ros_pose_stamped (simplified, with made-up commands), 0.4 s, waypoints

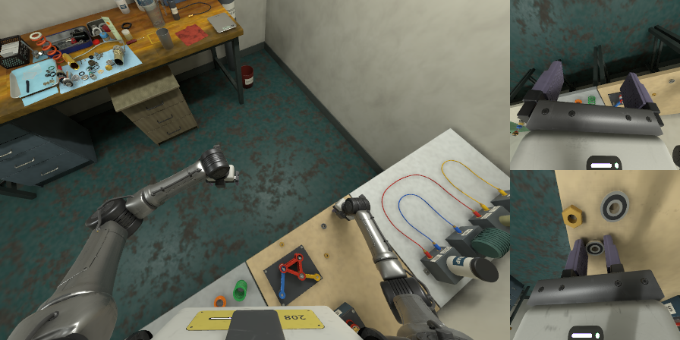R 335 -440 19, 0 0 -100, -72 -69 0, 29. L 432 121 266, 0 0 -100, 0 -100 0, 94. Base. Camera 216 -1 928, 37 0 -93, -1 -100 0
right_pose: {position: {x: 0.3351, y: -0.4398, z: 0.0191}, orientation: {x: -0.920, y: 0.391, z: 0.001, w: 0.001}}
right_gripper: {position: 0.0290}
left_pose: {position: {x: 0.4323, y: 0.1215, z: 0.2662}, orientation: {x: -1.000, y: 0.000, z: 0.000, w: 0.000}}
left_gripper: {position: 0.0940}
base: {forward: 0.0000, left: 0.0000, turn_left: 0.000}

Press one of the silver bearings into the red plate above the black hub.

right_pose: {position: {x: 0.3203, y: -0.4246, z: 0.0241}, orientation: {x: -0.919, y: 0.395, z: 0.000, w: 0.001}}
right_gripper: {position: 0.0222}
left_pose: {position: {x: 0.4315, y: 0.1215, z: 0.2663}, orientation: {x: -1.000, y: -0.001, z: 0.000, w: 0.000}}
base: {forward: -0.0001, left: 0.0000, turn_left: 0.000}
